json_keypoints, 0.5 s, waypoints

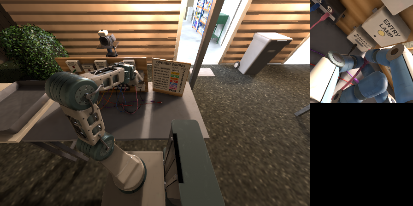R 91 -578 245, 2 -68 -74, -100 -2 0, 2, tips 0 -8 156, 22 0 158, 0 13 156, 24 0 99. Base. Head -90 48. Camera -61 84 727, 0 -67 -74, -100 0 0
{"arm": {"points": [88.9, -496.6, 333.7, 102.1, -577.6, 245.5, 80.4, -578.1, 245.4], "thumb": [0.0, -7.9, 156.5], "index": [22.5, 0.0, 157.9], "middle": [0.0, 12.8, 156.4], "ring": [23.8, 0.0, 98.6]}, "base": [0.0, 0.0, 0.000], "head": [-1.570, 0.838]}

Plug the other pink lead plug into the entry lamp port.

{"arm": {"points": [90.1, -533.6, 300.4, 102.7, -615.6, 213.0, 82.7, -616.2, 213.0], "thumb": [0.0, -2.0, 153.5], "index": [19.2, 0.0, 156.7], "middle": [0.0, 6.0, 153.4], "ring": [23.4, 0.0, 98.7]}, "base": [-0.1, 0.0, 0.000], "head": [-1.569, 0.838]}
